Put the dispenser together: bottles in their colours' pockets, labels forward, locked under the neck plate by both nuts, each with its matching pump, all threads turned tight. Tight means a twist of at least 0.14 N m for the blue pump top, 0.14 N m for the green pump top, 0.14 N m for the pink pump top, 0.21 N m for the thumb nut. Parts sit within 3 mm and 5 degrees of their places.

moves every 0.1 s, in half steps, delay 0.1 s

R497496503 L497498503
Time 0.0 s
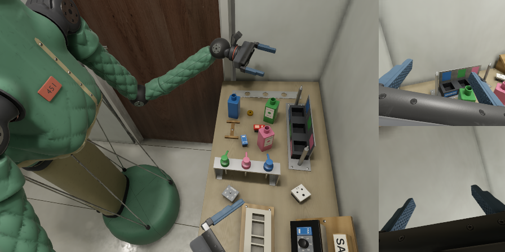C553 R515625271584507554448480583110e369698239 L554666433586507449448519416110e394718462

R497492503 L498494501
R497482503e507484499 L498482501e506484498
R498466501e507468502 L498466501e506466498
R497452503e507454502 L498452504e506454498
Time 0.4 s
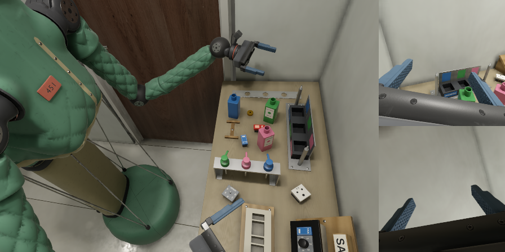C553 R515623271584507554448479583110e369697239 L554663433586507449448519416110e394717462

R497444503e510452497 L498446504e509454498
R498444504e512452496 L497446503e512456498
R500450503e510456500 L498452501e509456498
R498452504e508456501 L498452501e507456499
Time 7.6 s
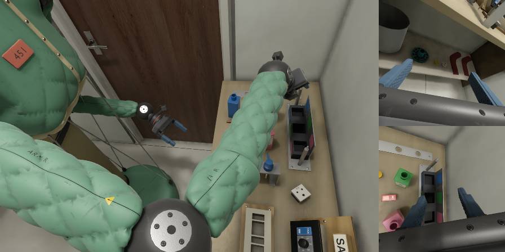C553 R565663387548578539584446504062e477587260 L450738401574544450461467414110e291668435

R453558487475488526500e519480533
R454554481473490527500e517488533
R454552478473490527500
R451546475473490527500
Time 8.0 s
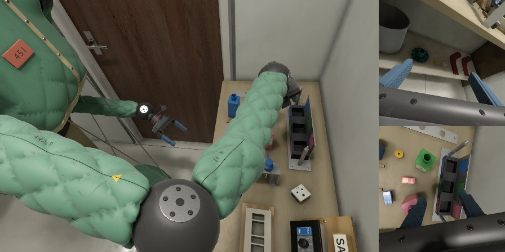C553 R556675384529592527592465519062e481582266 L450738401574544450461467414110e291668435

R452544467473490527500
R453538464473490527500
R455532464473490524500
R464522468478492520500
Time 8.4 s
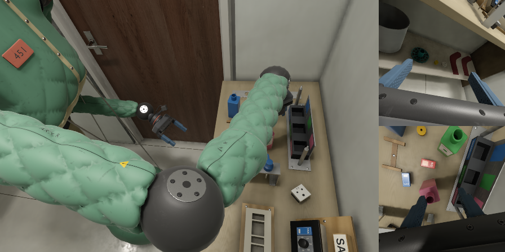C553 R547685377510599510594488531062e482582270 L450738401574544450461467414110e291668435

R473516473484494515500e507500518
R482508484490496510500
hold
R496498498
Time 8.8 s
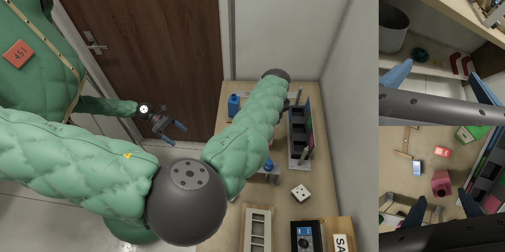C553 R542688372500600500594500535062e484581273 L450738401574544450461467414110e290668435

R497498500
hold
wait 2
R497496503
L497496500
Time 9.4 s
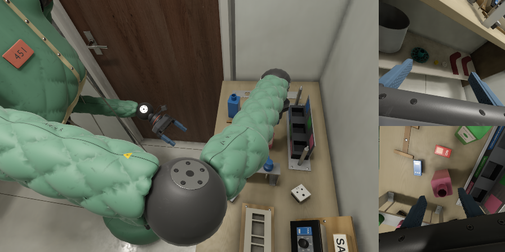C553 R542688372500600500594500535062e484581273 L450738401574544450461467414110e290668435

hold
hold
R497498500
R497508500499502498500
R497520500
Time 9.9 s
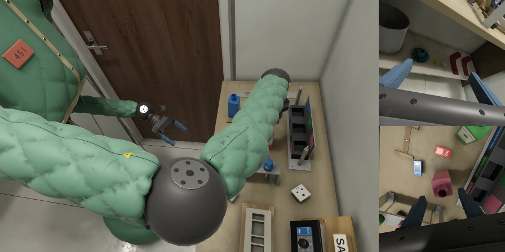C553 R542688372500600500594500535062e484581273 L449737401574544450461467414110e290668435

R498538501500504500500
R500552500500506500500 L498498501
R500560500e498538523
R500556500e498534523
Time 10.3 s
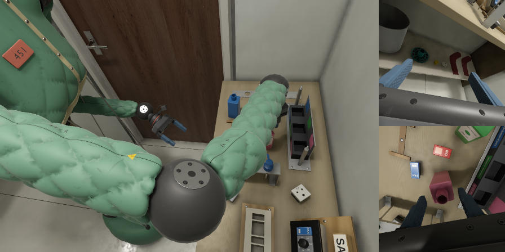C553 R542695373500600500595500533062e483586275 L449737401574544450461467414110e290668435

R498550501e496536521
R496544501e497534518
R497530500e499524514
R499520498e499518511
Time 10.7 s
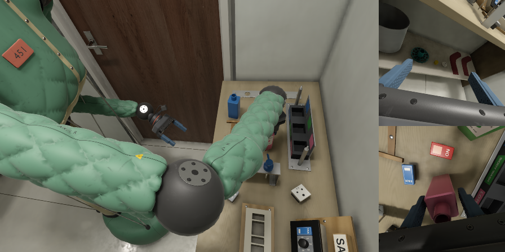C553 R542707373500600499595500532062e483593278 L449737401574544450461467414110e290668435

R499510498
hold
hold
hold
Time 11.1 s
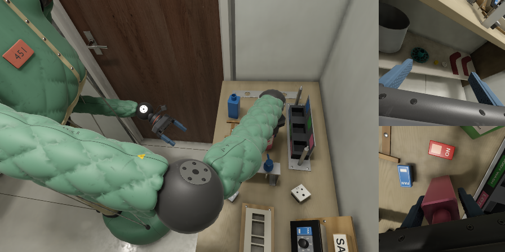C553 R542710372500600499595500532062e482594279 L449737401574544450461467414110e290668435

hold
hold
hold
hold
R497496500500502500478
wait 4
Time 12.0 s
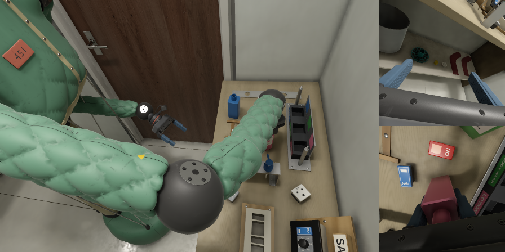C553 R542710372500600499595500531046e482594279 L449737401574544450461467414110e290668435

hold
R500490500502500499490
R500480500
R502472499500514500500
R506468501500538500500
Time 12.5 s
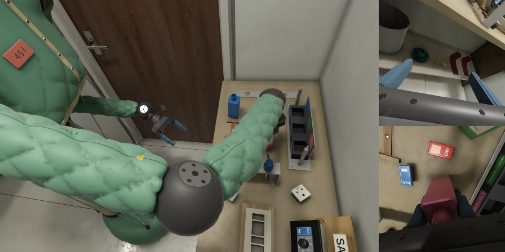C553 R542708372500600500595500530046e482594278 L449737401574544450461467414110e290668435

R516466500500558500500e503496507
R526468497500568500500e503494507
R532470492500570500500e502496506
R532474489500570500500e501500504
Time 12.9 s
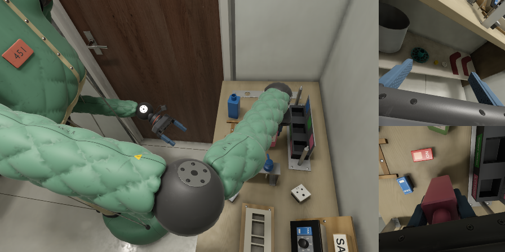C553 R546702372500600500599500489046e483591278 L449737401574544450461467414110e290668435

R534470488500572500500e503502510
R534474488500572500500e501500507
R534476488500572500500e502506512
R535476487500574500500e502506512
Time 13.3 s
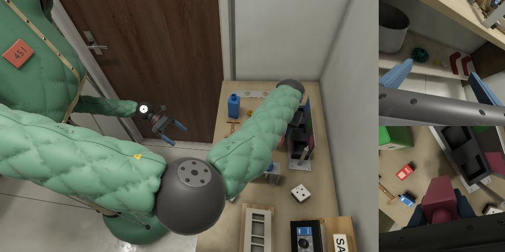C553 R554697369500600500581500441046e483591278 L449737401574544450461467414110e290668435

R535478487500572500500e503504513
R539482484499574498500e503506516
R537486485499572498500e504504517
R539488484502574499500e506506521
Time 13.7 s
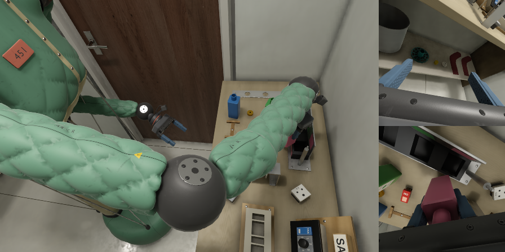C553 R562693366500600500540500409046e483591279 L449737401574544450461467414110e290668435

R535494487502570499500
R535500489500566500500
R525508493500552500500
R515508496500536500500
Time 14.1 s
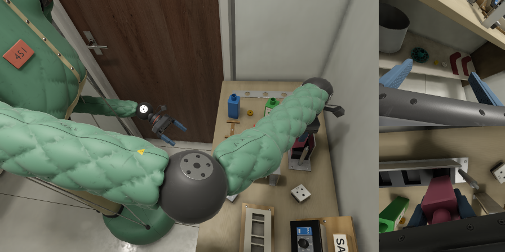C553 R570693364500600500494500400046e484592282 L449737401574544450461467414110e290668435

R505506496499520498500
R500500500499508498500
hold
hold
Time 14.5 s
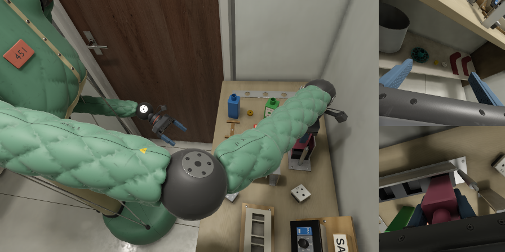C553 R571695363500600500480500402046e484594284 L449737401574544450461467414110e290668435

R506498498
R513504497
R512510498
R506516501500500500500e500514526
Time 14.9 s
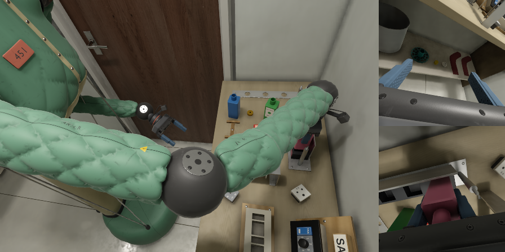C553 R573696363500600500481500402046e484594285 L449737401574544450461467414110e290668435

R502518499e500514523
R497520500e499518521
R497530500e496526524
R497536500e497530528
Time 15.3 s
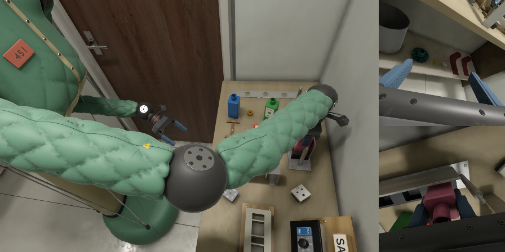C553 R574700363500600500480500402046e484596288 L449737401574544450461467414110e290668435

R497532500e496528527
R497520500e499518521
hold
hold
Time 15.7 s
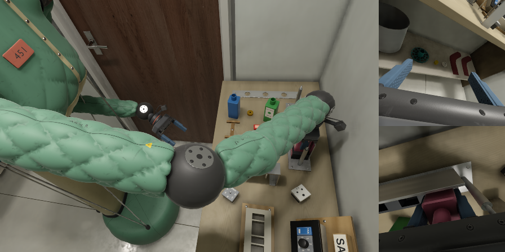C553 R574706363500600500480500402046e483600290 L449737401574544450461467414110e290668435

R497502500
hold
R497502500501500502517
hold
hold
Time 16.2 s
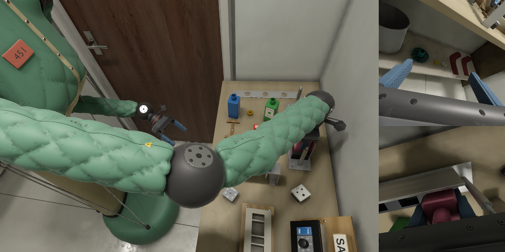C553 R574706363500600500480500402046e484600291 L449737401574544450461467414110e290668435

hold
R497492500
R497482500
R497468500
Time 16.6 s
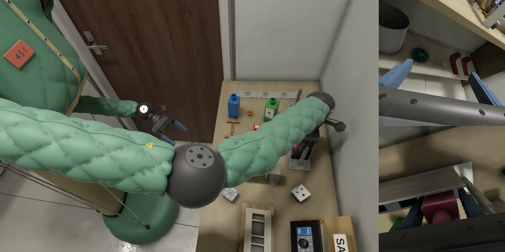C553 R574707363499600501480500402063e483601290 L450737401574544450461467414110e290668435

R498444501
R498426501500498497500
R495414504506486492500e502458462
R489418509513474487500e496460447
